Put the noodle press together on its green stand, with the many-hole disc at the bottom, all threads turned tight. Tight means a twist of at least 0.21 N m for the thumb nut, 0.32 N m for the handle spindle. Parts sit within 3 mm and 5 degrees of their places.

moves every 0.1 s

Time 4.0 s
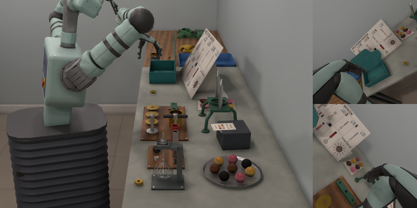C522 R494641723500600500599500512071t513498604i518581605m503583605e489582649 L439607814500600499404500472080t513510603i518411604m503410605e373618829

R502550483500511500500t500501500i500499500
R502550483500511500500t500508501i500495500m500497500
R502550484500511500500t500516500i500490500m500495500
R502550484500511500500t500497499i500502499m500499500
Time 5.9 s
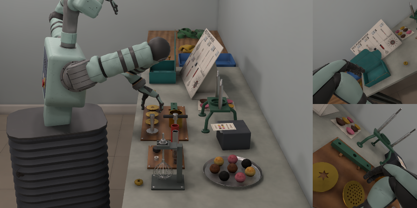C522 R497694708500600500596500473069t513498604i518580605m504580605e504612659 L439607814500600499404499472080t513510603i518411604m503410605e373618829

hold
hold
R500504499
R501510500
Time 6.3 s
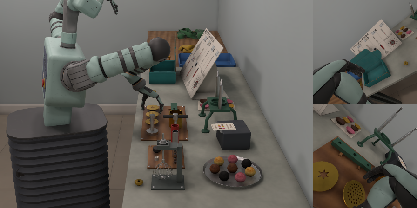C522 R497696708500600500596500473069t513498604i518580605m504580605e504612659 L439607814500600499404500472080t513510603i518411604m503410605e373618829

R501510500
R499509499501500500500
R499506499
R500503499
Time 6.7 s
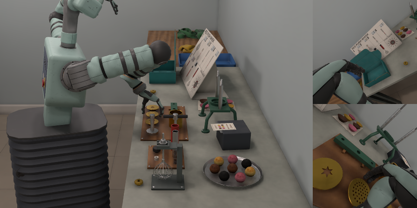C522 R497700708500600500596500473069t513498604i518580605m504580605e505615660 L439607814500600499404500472080t513510603i518411604m503410605e373618829

hold
R499499499
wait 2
Rt500505500i500497500m500497500
Rt500511500i500491500m500492500
Rt500507500i500489500m500489500
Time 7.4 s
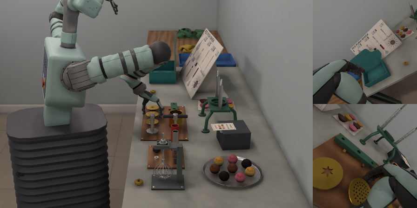C522 R497700708500600500596500473061t513503604i518576605m504577605e505616660 L439607814500600499404500472080t513510603i518411604m503410605e373618829

Rt500506500i500495500m500495500
Rt500502500i500499500m499500500
Rt500507500i500498500m500501500
R500498499t500508500i500497500m500499500
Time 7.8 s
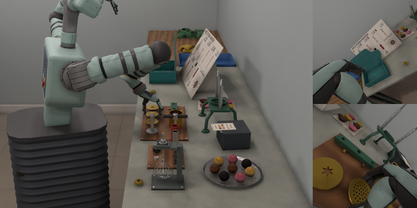C522 R497700708500600500596500473055t513506604i518573605m503573605e505616660 L439607814500600499404500472080t513510603i518411604m503410605e373618829

R502492498i500496500m501498500
R505485497
R515481496m500497499
R526479494500499500500
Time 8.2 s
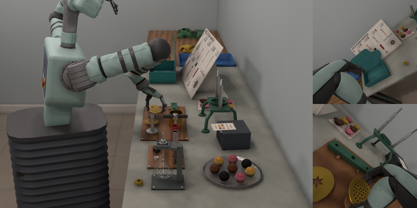C522 R503694707500600500596500473054t513506604i518573605m504573605e504612656 L439607814500600499404500472080t513510603i518411604m503410605e373618829

R535477492e498489472
R541475491500499499500e498492469
R545476490500498499500e496491474
R546477490e496493478
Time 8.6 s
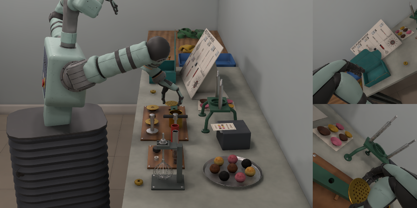C522 R522684703500600500597500475054t513506604i518573605m503573605e503607644 L439607814500600499404500472080t513510603i518411604m503410605e372618829

R545477490500498499500
R546479490
R546480490500499499500
R547481490500498500500
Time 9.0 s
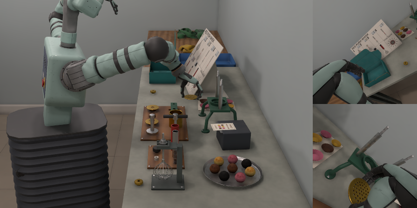C522 R543675700500600500597500478054t513506604i518573605m503573605e502606637 L439607814500600499404500472080t513510603i518411604m503410605e372618829

R548484490
R547486490500499499500
R544491491500498499500
R540498492
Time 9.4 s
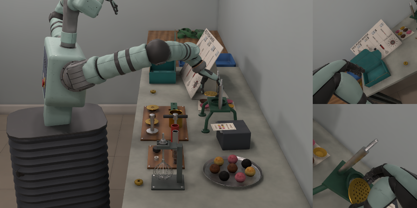C522 R563671696499600500598501480054t513506604i518573605m503573605e503608637 L439607814500600499404500472080t513510603i518411604m503410605e372618829

R528505494
R514510496
R505508498
hold
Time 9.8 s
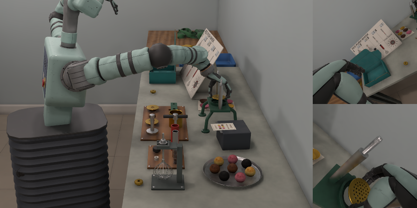C522 R570674695500600500598500480054t513506604i518573605m503573605e505612639 L439607814500600499404500472080t513510603i518411604m503410605e372618829

R498499499501499499500
hold
hold
R500500500
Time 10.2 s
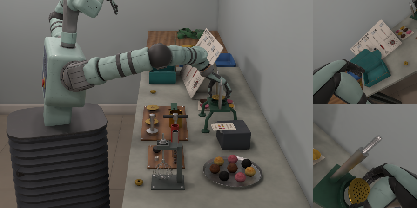C522 R570675695500600500598500481054t513506604i518573605m503573605e505612638 L439607814500600499404500472080t513510603i518411604m503410605e372618829

R499502500
R499503500
R499504499
R499503498
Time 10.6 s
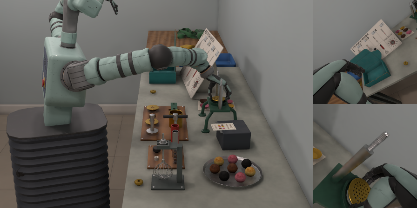C522 R570677695500600500598500481054t513506604i518573605m503573605e505613639 L439607814500600499404500472080t513510603i518411604m503410605e372618829

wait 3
R499499499t501503500i500498500m500499500
Rt499500500i500499500m500499500
Rt500499500i500501500m500501500
Rt500499500i500502500m500502500
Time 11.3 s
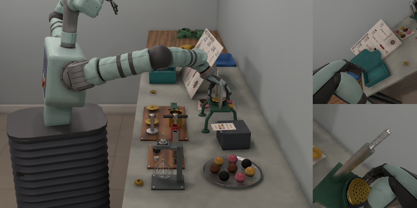C522 R570677695500600500598500481056t513505604i518573605m503573605e505614639 L439607814500600499404500472080t513510603i518411604m503410605e372618829

Rt500498500i500503500m500503500
Rt500497500i500503500m500504500
Rt500493500i500506500m500507500
hold
